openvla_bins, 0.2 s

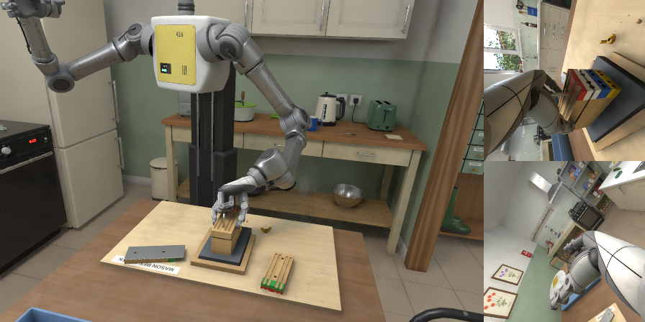R -567 -445 825, 80 27 -54, -60 42 -68, 104, tips 9 -10 133, 25 112 135, 7 113 135, -11 113 131. L -45 182 884, -18 90 -39, 98 12 -17, 34, tips 13 -17 134, 17 -85 135, 7 -49 67, -11 -47 60. Camera 1370, 4 -94 -35

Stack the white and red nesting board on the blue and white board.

128 128 128 128 128 128 255 128 128 128 128 128 128 128 128 128 128 128 128 128 130 129 128 128 128 46 128 128 128 128 128 128 128 128 128 128 128 128
